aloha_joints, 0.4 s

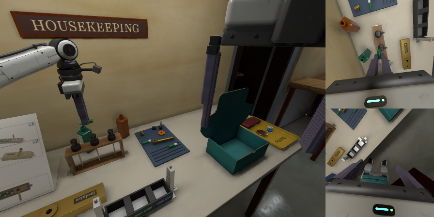R joints 144 9 -106 77 -37 98 -116, 373 -9 392, 0 0 -100, 0 -100 0, 128. L joints 125 71 -111 78 98 -105 -35, 442 517 227, 0 0 -100, -65 -76 0, 13. Torso joints 359. Base. Camera 153 40 518, 80 38 -45, 43 -90 0
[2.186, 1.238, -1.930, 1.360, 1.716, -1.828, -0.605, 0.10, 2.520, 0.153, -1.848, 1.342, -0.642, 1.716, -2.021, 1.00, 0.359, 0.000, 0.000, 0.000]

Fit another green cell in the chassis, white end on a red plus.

[2.188, 1.240, -1.929, 1.361, 1.714, -1.831, -0.605, 0.07, 2.523, 0.156, -1.847, 1.347, -0.642, 1.713, -2.019, 1.00, 0.359, -0.045, -0.006, 0.245]
